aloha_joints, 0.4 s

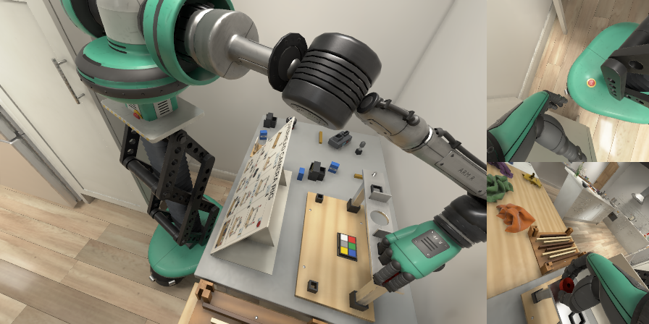R joints 61 103 -104 52 106 -94 152, -1 -749 1016, 0 -1 -100, -87 49 -1, 21, tips 16 28 124, 23 63 124, 7 67 125, -10 43 56, -22 42 51. L joints 0 8 -2 20 31 -27 -39, 70 270 516, -64 5 -76, -74 23 64, 96, tips 15 12 123, 21 -106 124, 4 -106 125, -13 -107 122, -28 -104 102. Torso joints 411. Base. Camera -311 -604 1484, 54 44 -72, 65 -76 3
[-0.001, 0.135, -0.039, 0.351, 0.539, -0.463, -0.676, 1.00, 0.015, 0.012, 0.123, 0.021, -0.106, 0.124, 0.004, -0.106, 0.125, -0.013, -0.107, 0.122, -0.028, -0.104, 0.102, 1.070, 1.804, -1.823, 0.905, 1.852, -1.645, 2.652, 0.22, 0.016, 0.028, 0.124, 0.023, 0.063, 0.124, 0.007, 0.067, 0.125, -0.010, 0.043, 0.056, -0.022, 0.042, 0.051, 0.411, 0.000, 0.000, 0.000]

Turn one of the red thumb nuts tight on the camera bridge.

[-0.001, 0.135, -0.039, 0.350, 0.540, -0.463, -0.677, 1.00, 0.015, 0.012, 0.123, 0.021, -0.106, 0.124, 0.004, -0.106, 0.125, -0.013, -0.107, 0.122, -0.028, -0.104, 0.102, 1.040, 1.602, -2.082, 0.474, 2.332, -1.765, 2.757, 0.26, 0.015, 0.026, 0.124, 0.024, 0.066, 0.125, 0.007, 0.069, 0.125, -0.010, 0.043, 0.056, -0.021, 0.042, 0.051, 0.411, 0.000, 0.000, 0.000]
